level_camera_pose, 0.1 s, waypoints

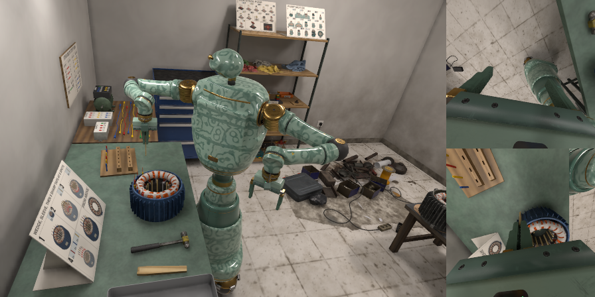R -309 701 1239, 0 100 0, 98 0 18, 3. L 251 733 900, 0 100 1, -87 0 49, 110. Base. Camera 1772, 6 49 87, 99 -11 0
R423675560500600500598500518003 L563683475500600501413500549110 B500500500

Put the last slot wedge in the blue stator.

R429674552500600500586500551000
